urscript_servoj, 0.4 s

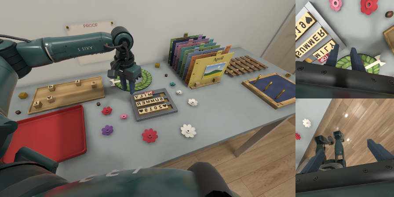R joints -5 131 38 112 -41 96 -139, 318 -269 1135, 0 0 -100, 0 -100 0, 110. L joints 86 53 -87 101 -92 91 36, 467 257 863, 0 1 -100, 21 98 1, 30. Torso joints 307. Base. Head 21 46. Camera 105 29 1236, 65 25 -71, 36 -93 0
servoj([-0.0946, 2.2940, 0.6570, 1.9470, -0.7105, 1.6831, -2.4268]) # right
rq_move(0) # right
servoj([1.5030, 0.9269, -1.5149, 1.7667, -1.6139, 1.5853, 0.6255]) # left
rq_move(185) # left
set_torso([0.307])
set_base([0.000, 0.000, 0.0000])
set_head([0.3675, 0.7963])

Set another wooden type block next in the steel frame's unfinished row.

servoj([1.4662, 1.2170, -1.4780, 1.8615, -1.6117, 1.5871, 1.2524]) # left
set_base([0.000, 0.000, -0.0002])
set_head([0.3652, 0.7953])
